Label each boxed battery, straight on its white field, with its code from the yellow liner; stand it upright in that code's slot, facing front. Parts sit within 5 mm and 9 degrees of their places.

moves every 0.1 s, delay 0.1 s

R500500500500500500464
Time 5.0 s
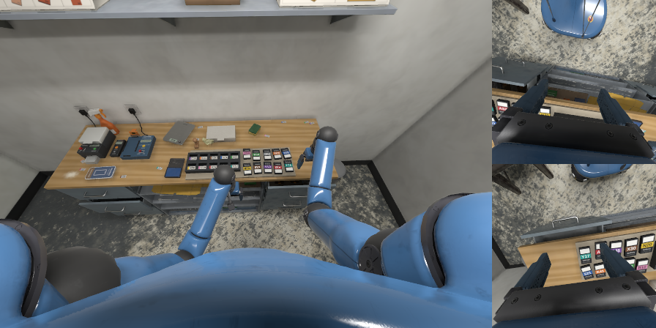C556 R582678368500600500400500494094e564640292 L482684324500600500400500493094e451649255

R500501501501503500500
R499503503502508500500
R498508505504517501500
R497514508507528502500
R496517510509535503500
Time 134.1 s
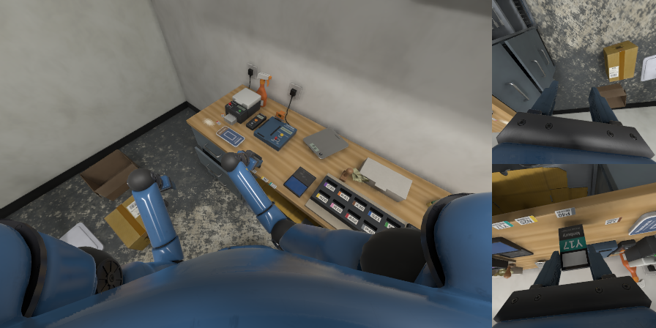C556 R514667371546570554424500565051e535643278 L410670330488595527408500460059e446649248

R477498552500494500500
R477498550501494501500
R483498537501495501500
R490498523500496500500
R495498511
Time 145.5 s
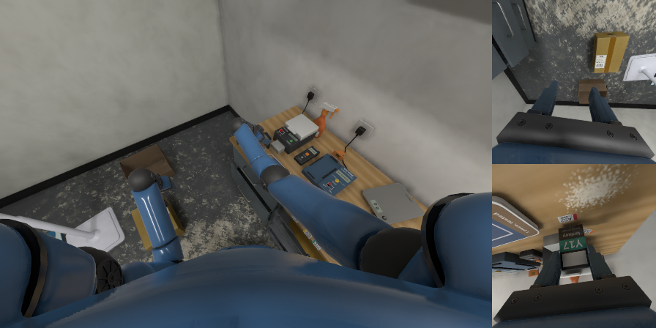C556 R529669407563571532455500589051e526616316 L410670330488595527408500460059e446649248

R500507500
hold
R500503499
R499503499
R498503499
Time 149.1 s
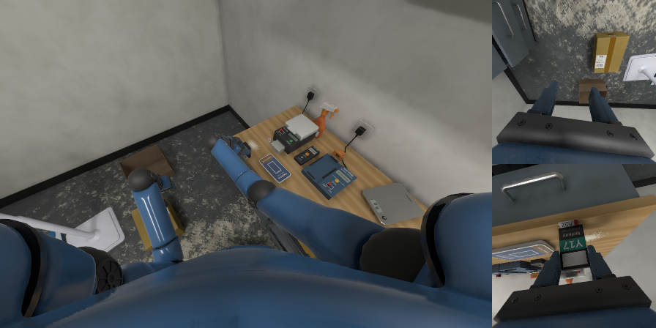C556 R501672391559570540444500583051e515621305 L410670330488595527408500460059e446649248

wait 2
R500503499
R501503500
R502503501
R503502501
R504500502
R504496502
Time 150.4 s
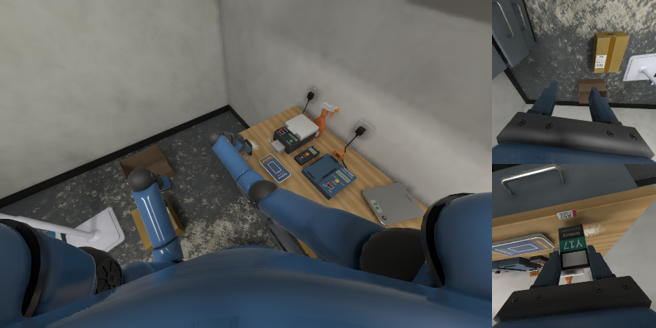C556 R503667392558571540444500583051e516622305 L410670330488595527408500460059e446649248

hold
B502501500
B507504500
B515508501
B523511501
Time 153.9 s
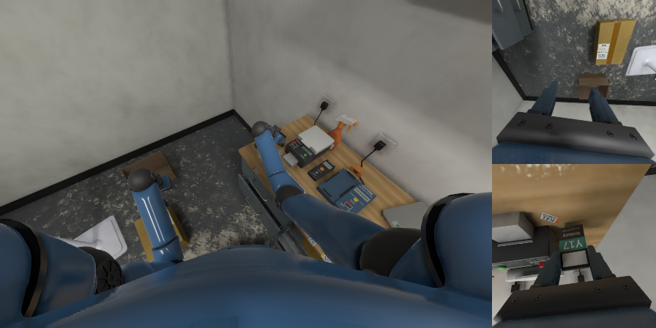C556 R549667408555571545436500577051e539631304 L410670330488595527408500460059e446649248

R502499500500499500500
hold
hold
R501502500
R502504499
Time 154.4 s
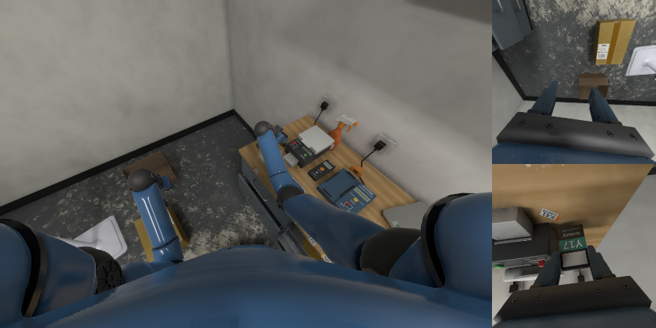C556 R551667408554571545436500577051e541632304 L410670330488595527408500460059e446649248

R502507499
R502509499
R501508499
R500505499
R500503500
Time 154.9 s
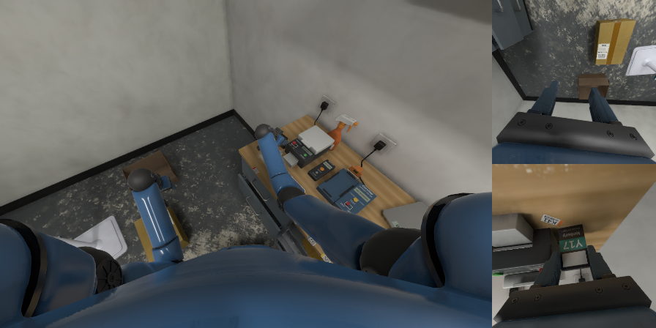C556 R552671408554571545436500577051e541632304 L410670330488595527408500460059e446649248

hold
R499503499
R497503498
R495503496
R493503493
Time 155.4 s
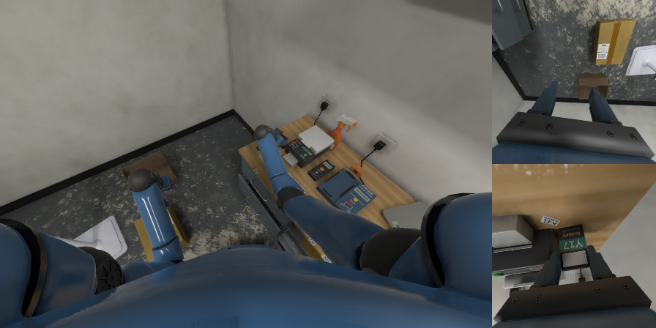C556 R551672407555570546436500577051e541632304 L410670330488595527408500460059e446649248

R491503492
R491503492
R491503492
R491503492
R491503493
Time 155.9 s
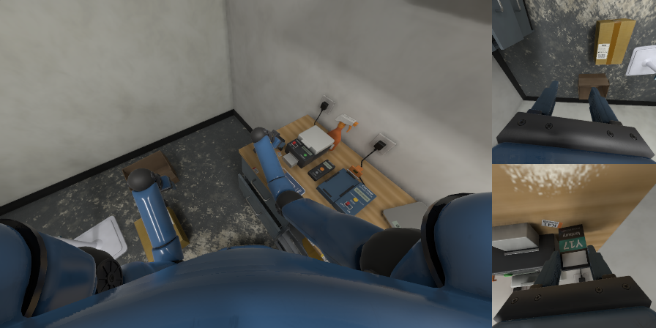C556 R547672404555570546436500577051e540634301 L410670330488595527408500460059e446649248

R492503493
R494503494
R496503496
hold
hold
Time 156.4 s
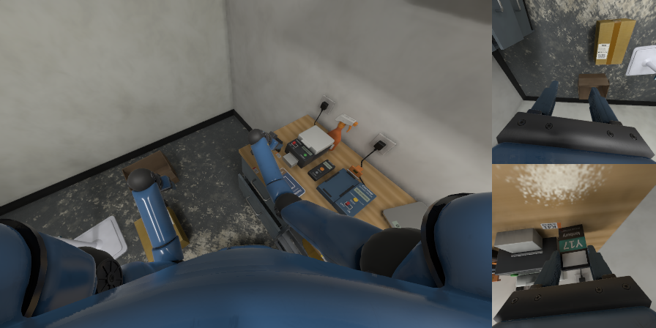C556 R544672401555570546436500577051e539635299 L410670330488595527408500460059e446649248

hold
R500503500
R501503500
R502503501
R503502502
R503500502
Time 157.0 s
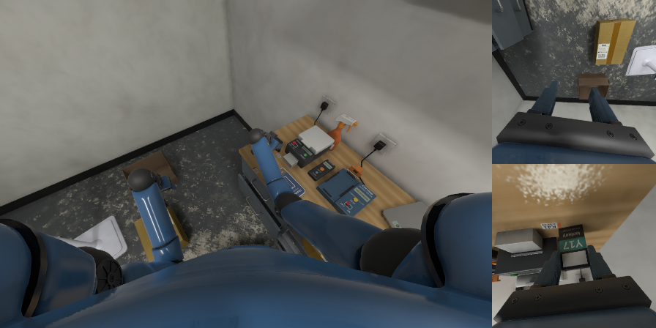C556 R544672402554571545436500577051e539635300 L410670330488595527408500460059e447649248

R503496501500502500500
R507494495500508500500
R509493488500513501500
R509494486500515500500
R508496488500514499500
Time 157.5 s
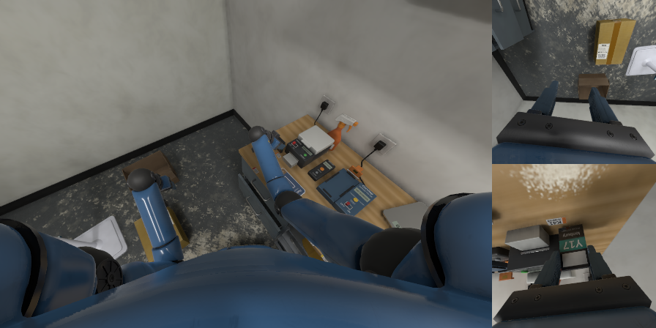C556 R548669398559571538447499585051e539634301 L410670330488595527408500460059e446649248

R505498493500508499500
hold
hold
hold
R500501500
R500503500
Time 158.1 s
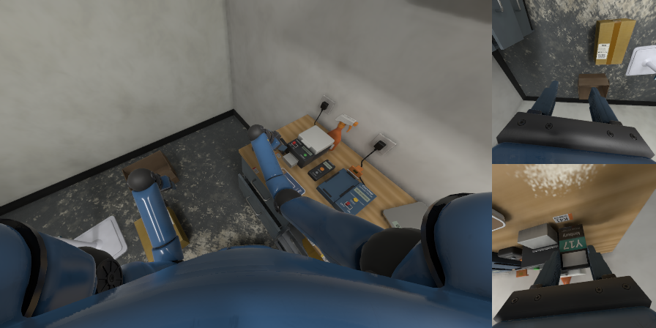C556 R549669396564570531456500590051e538633302 L410670330488595527408500460059e446649248

R500505500
R500506500
R500505500
R500504500
R500503499
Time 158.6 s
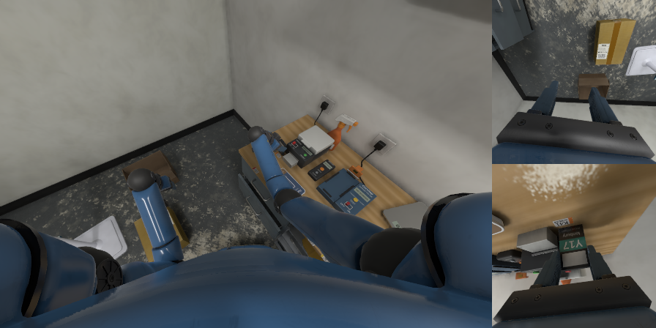C556 R549671396564570532456500590051e538633302 L410670330488595527408500460059e446649248

R500503499500500501500
R499503499
R498503499
R497503498
R496503498
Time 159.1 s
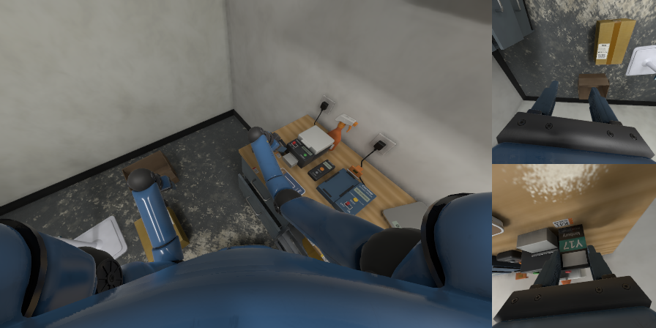C556 R549672396564570532455500590051e538633302 L410670330488595527408500460059e446649248

R496503498
R496503498
R495503497
R493503496
R489503494500504501500
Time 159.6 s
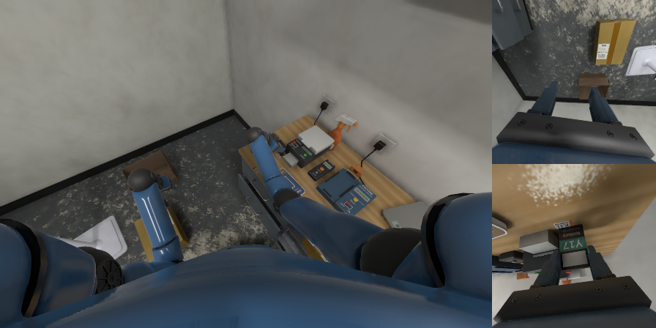C556 R548672396564570532456500590051e537633302 L410670330488595527408500460059e446649248

R486503492500508501500
R485503493499514501500
R484503494499519501500
R480503494500515501500
R475503493500507501500
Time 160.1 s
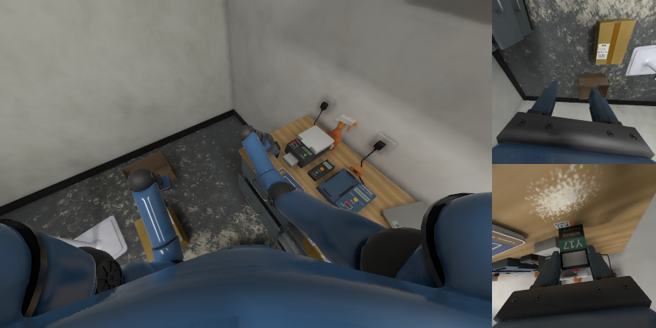C556 R541672393569570519474500597051e531627308 L410670330488595527408500460059e446649248

R472503493500503502500
R472503494500503502500
R472503495
R472503495
R473503495
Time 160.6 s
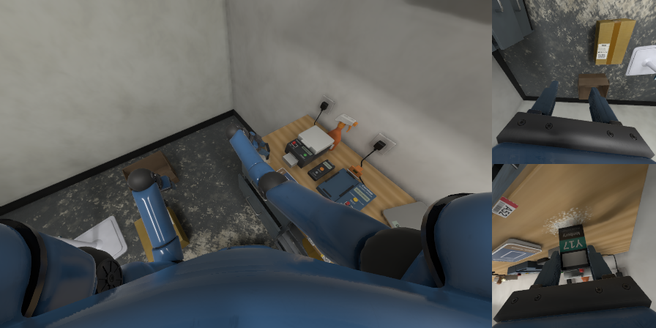C556 R527672389570570513482500598051e523619312 L410670330488595527408500460059e446649248

R473503495500498502500
R476503496500490502500
R481503497500483501500
R487502497500483501500
R492502497500488501500
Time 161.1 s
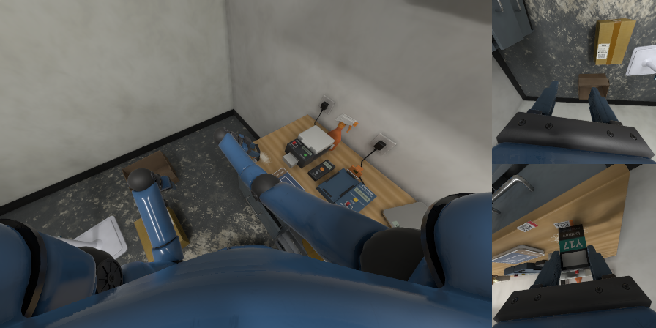C556 R514672387568570522469500595051e518620308 L410670330488595527408500460059e447649248

R496502499500494501500
hold
hold
R499502500500499501500
R497502499500497501500
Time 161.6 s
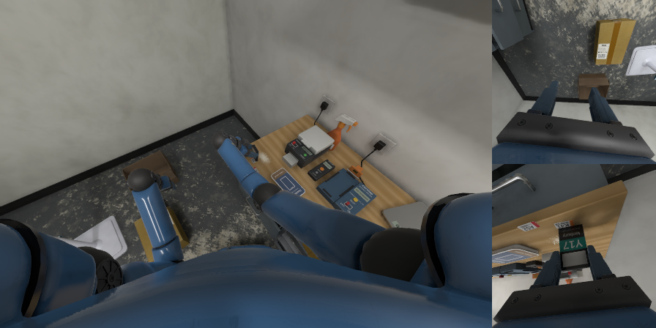C556 R512672387565570530459500591051e519625304 L410670330488595527408500460059e446649248

R493502497500493501500
R490502496499491501500
R490502495499491501500
R490502494500492501500
R493502495500495501500
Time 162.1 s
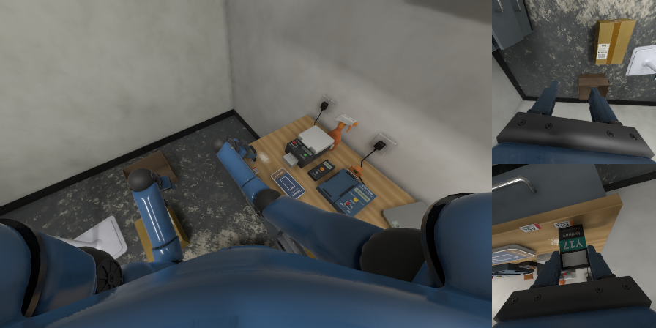C556 R508672385561570537448500585051e520628299 L410670330488595527408500460059e446649248

R495502497
R496503498
hold
hold
hold
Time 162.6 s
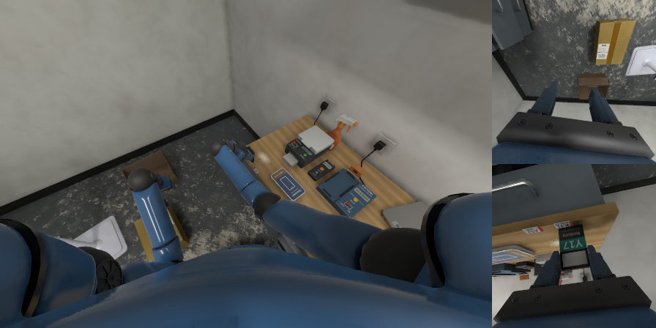C556 R506672384559570540444500583051e520630297 L410670330488595527408500460059e446649248

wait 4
R498502499
hold
R499502499
hold
hold
hold
R499503499
hold
hold
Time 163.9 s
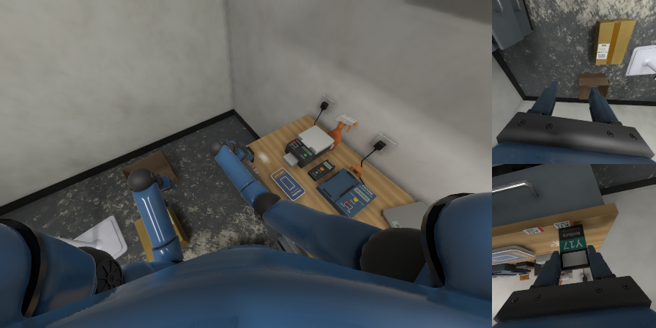C556 R506672384559570540444500583051e520630297 L410670330488595527408500460059e446649248

hold
R499503499499500501500
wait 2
R501502500
R503502501
R504499502
R504496502
R502490501
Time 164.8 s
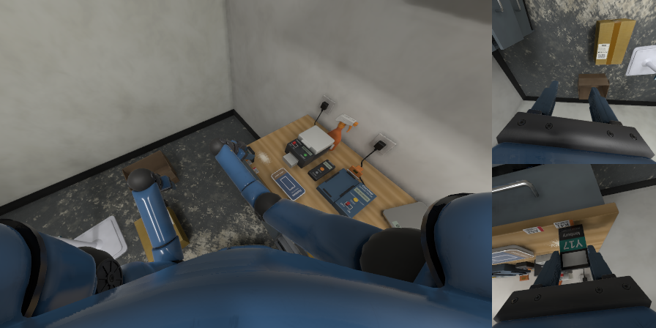C556 R507671384559571539444500583051e521630297 L410670330488595527408500460059e447649248

R501487500
R501490500
hold
hold
hold
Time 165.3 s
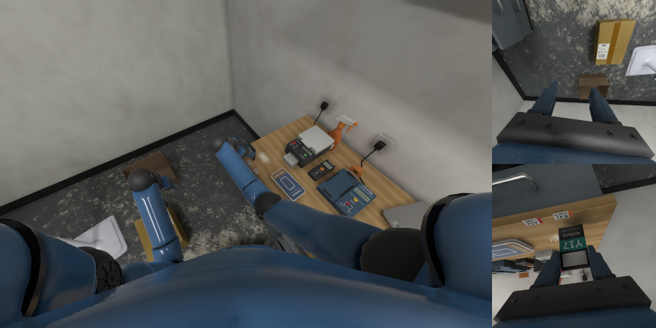C556 R507667384559571539444500583051e521630298 L410670330488595527408500460059e446649248

R505498498499496501490 L507501503499503501488
R511495495497492502500 L516501508498506501500
R522490492495485504500 L529502515496511502500
R532486490494477505500 L541504521495516503500
R539483487494472505500 L550505525494519503500
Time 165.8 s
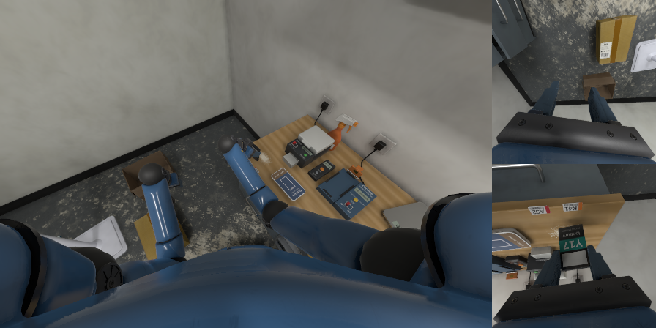C556 R513665382551575543434501575051e528635292 L417671334489596525405497469057e446649250

R541481486496470504500 L553505526494521502500
R540480486498468503500 L553505527494521502500
R540479486500468502500 L552505527494521502500
R540478486504469501500 L552505527494522501500
R540478486506469500500 L552505527495522501500
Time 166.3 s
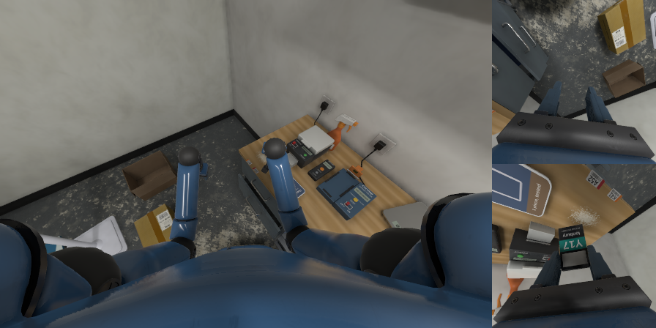C556 R537654374511580559402498520051e548646275 L448674350492598516401490512047e448647265

R537480486508471500500 L553505527495521500500
R533481487509474499500 L553505527495521500500
R524486491507481499500 L552504527495521500500
R514492495505489499500 L552504528495522499500
R506497498503495499500 L552505528495522499500
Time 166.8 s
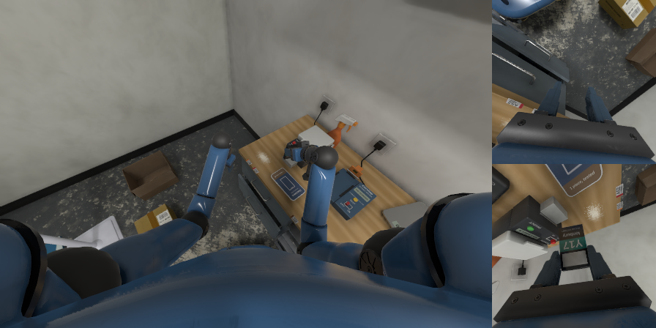C556 R553644368483572567403499476051e556649264 L474677364495599509413491548047e457640284

L551505527496521499500
L549504526496520498500
L544504524497518498500
L533502518498514498500
L520501511499509499500
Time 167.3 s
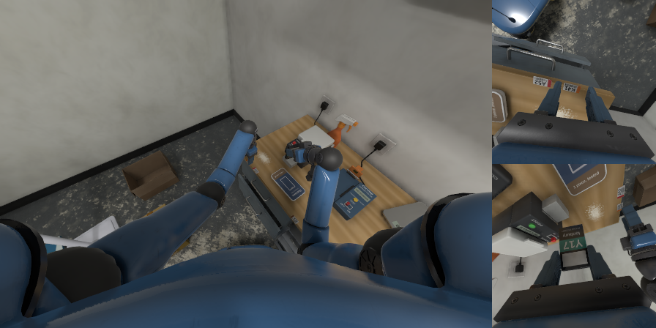C556 R555644367480570568404500472051e556649263 L504680379499600501440499580047e472624304

L508500505
hold
L499500500
hold
L499500500
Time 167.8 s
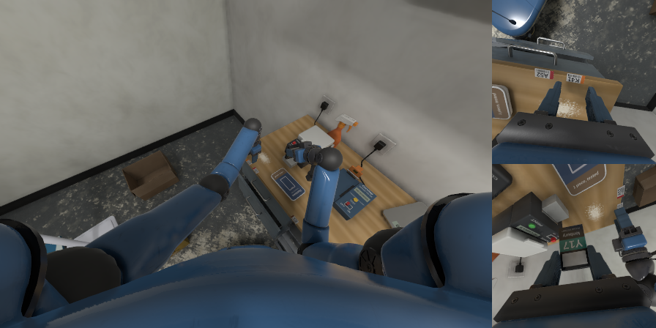C556 R555644368480570568404500472051e557649263 L508680381500600500444499583047e476618308

L495501498
L490503494
L484505490
L481506488
L484510490
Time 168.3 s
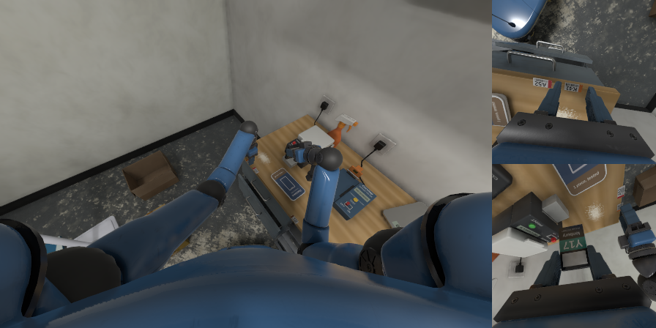C556 R555644367480570568404500472051e557649263 L502682378500600501444499583047e472623305

L490513494
L496511498
L501508500
L504504502
L505500503
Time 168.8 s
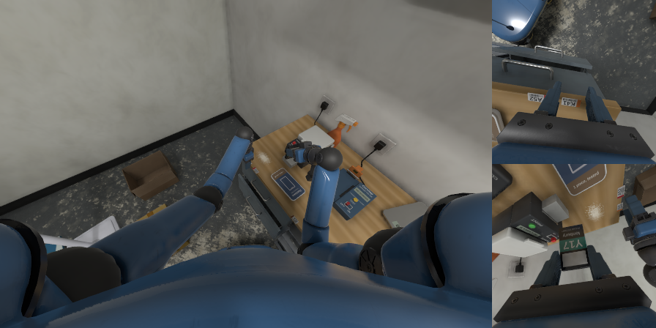C556 R555644367480570568404500472051e557649263 L499688376500600500444500583047e470627301

L504499502
L502500502
L501500501
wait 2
L500499500500500500496
hold
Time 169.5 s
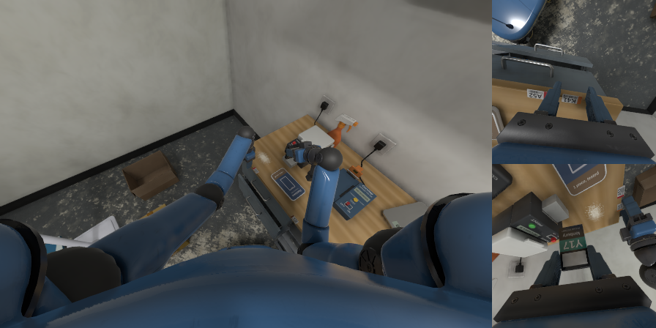C556 R555644367480570568404500472051e557649263 L501688377500600500444499583047e471625303

hold
hold
L500500500500500500496
hold
L500499500500500500496
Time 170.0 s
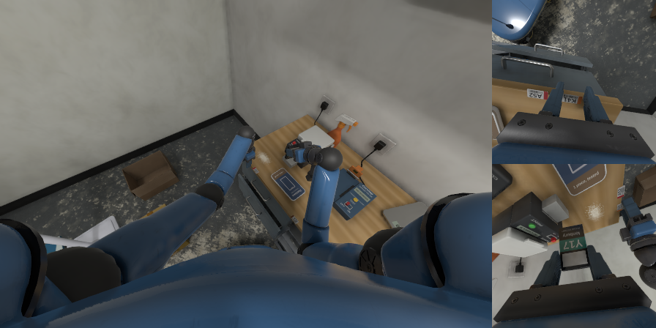C556 R555644367480570568404500472051e557649263 L501688377500600500444500583039e471625303

hold
L500500500500500500496
hold
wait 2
L500498499
L500495499
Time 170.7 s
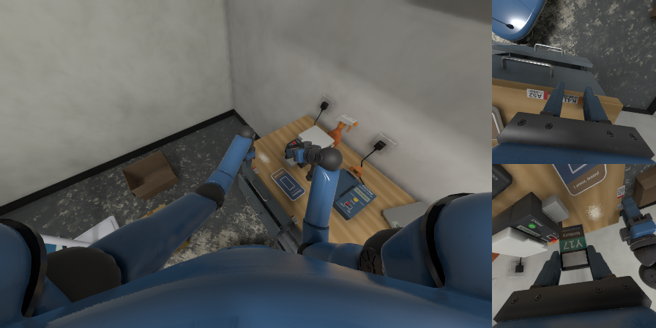C556 R555644367480570568404500472051e557649263 L501688377500600500444500583037e471625303

L504487502
L508480505
L512478508
L513480508
L508488505
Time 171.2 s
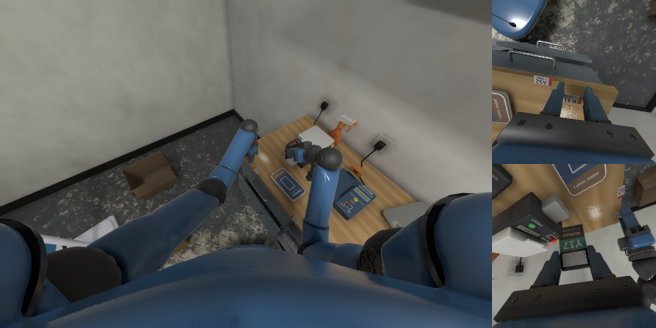C556 R555644368480570568404500472051e557649263 L505679380500600500444499583037e473622306

hold
hold
L500499499500500499500
L500499500
hold
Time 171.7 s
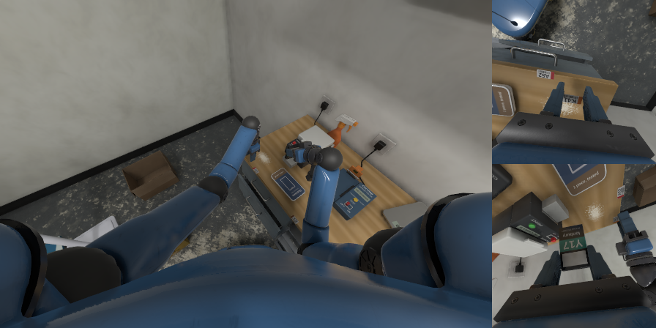C556 R555644368480570568404500472051e557649263 L506677381500600500444500583037e474620307

L500499500
L500494500
L500486499
L500475499
L500468500
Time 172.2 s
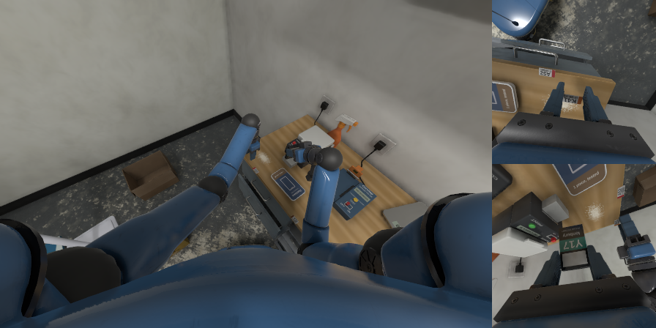C556 R555644367480570568404500472051e557649263 L506674381500600500444500583037e474620307

L500472500
L500481500
L500491500
hold
hold
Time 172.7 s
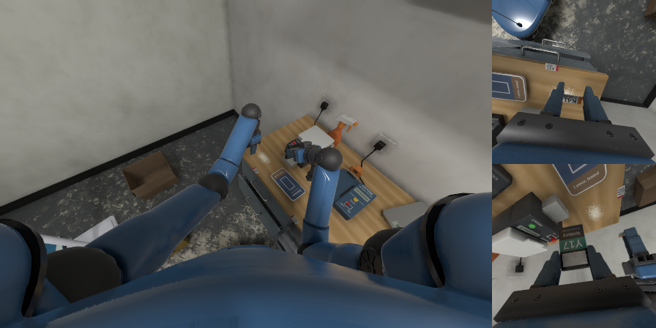C556 R555644368480570568404500472051e557649263 L506662381500600500444500583037e475618308

hold
B498497496
B493493488
L501499499 B488487479
B483482471
B478478464
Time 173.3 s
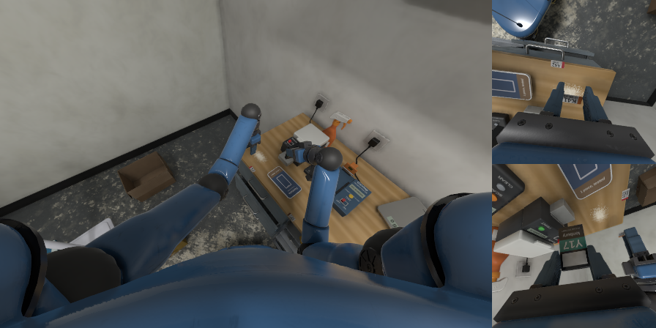C556 R555644367481571568404501472051e558649262 L506662380501600500444501583037e476618307

B474475457
B471471451
B468468447
B466467443
B465466440
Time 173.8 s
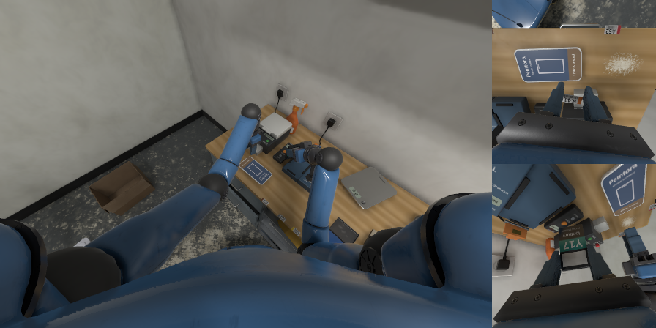C556 R555644367480570568404500472051e557649262 L506662380500600500444500583037e475618308

B464465439
B463464439
B463465439
B465466441
B468468445
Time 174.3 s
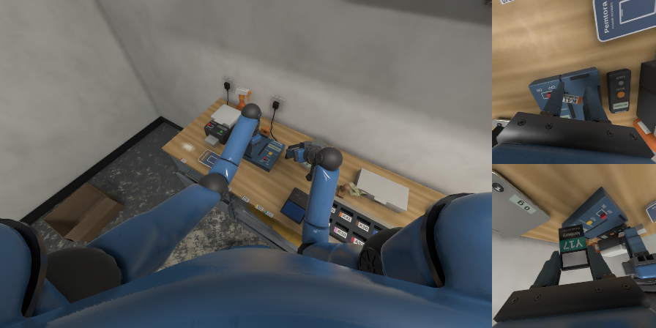C556 R555644367480570568404500472051e559649259 L506662381500600500444500583037e479618307

B471471450
B474474456
B478477462
R498499500 B482481468
B486486476
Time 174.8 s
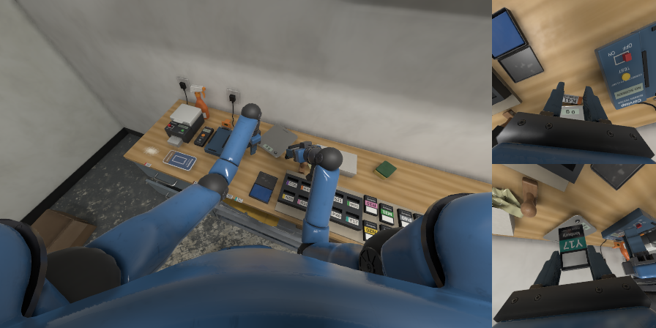C556 R555644368480570568404500472051e558649261 L506662381500600500444500583037e476618308

B491491485
B496496493
B500496495
B500491489
B499482480
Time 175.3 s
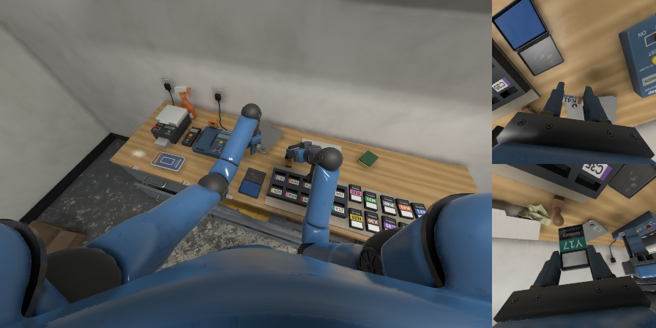C556 R555643368480570568404500472051e557649263 L506662381500600500444500583037e475618309

B497474470
B496466462
B495460454
L502499499500500501500 B495455449
B494452444
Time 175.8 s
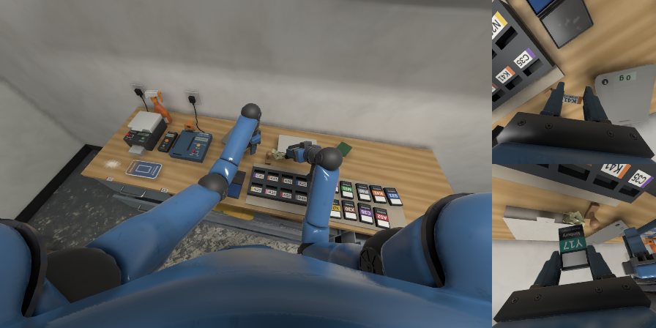C556 R555644367480570568404500472051e557649263 L506662381500600500444500583037e475618308

B494449440
B493447437
L501499499 B493446436
B493447437
B494448439
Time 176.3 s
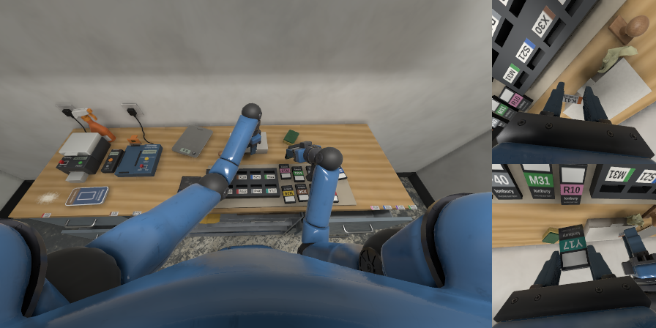C556 R555644367480570568404500472051e557649262 L506662380500600500444500583037e475618308

R498499499500500500500 B494451442
B494455447
B495460453
B497466459
B498472467
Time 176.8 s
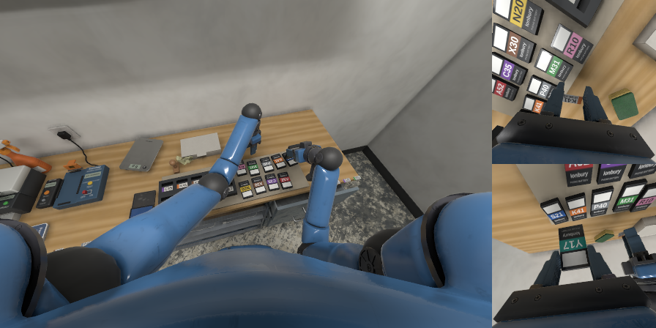C556 R555644367480570568404500472051e559649262 L506662381499600500444500583037e478618309

B498480476
L497500500500500499500 B499488485
B500495494
hold
hold
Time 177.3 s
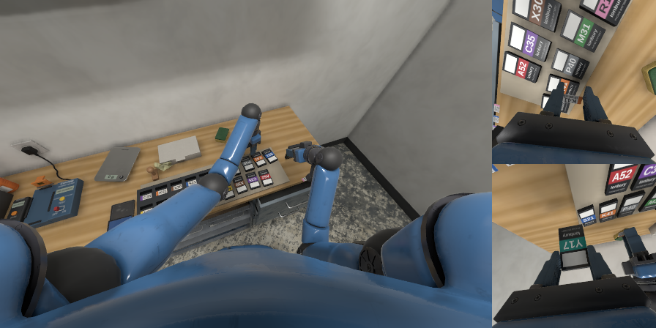C556 R554644367480570568404500472051e556649263 L505662381500600500444500583037e474618309

hold
hold
hold
hold
R500499500
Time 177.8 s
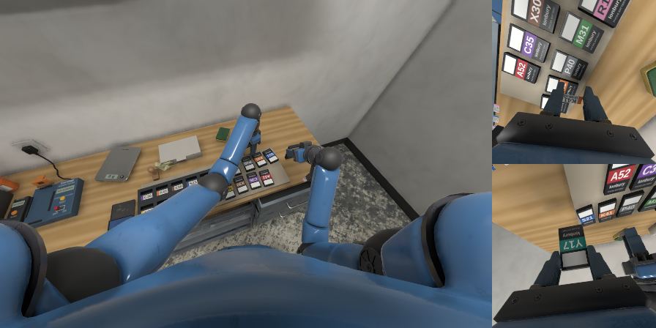C556 R555644367480570568404500472051e557649263 L506662381500600500444500583037e475618308

hold
hold
R508504499500502500500 L502501499500506500500
R518510497500504500500 L505502498500513500500
R532518495499508500500 L508505495500523500500
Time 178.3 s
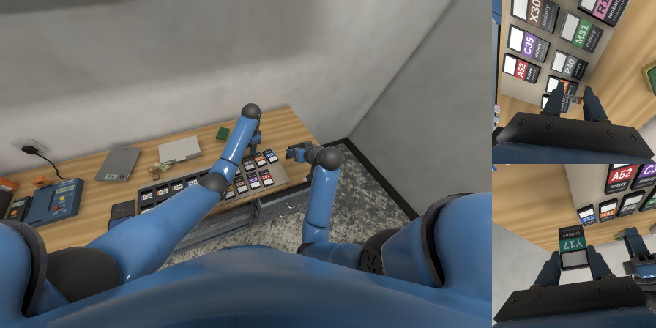C556 R556644367481571568404500473051e557649262 L506662381500600500447500585037e475618308

R545525493499512500500 L511507494500532500500
R550528493500513500500 L513508493500538500500
R548527493500512500500 L514508493501540500500
R537520494501509499500 L514509493500541500500
R523513496501506499500 L514509494500541500500
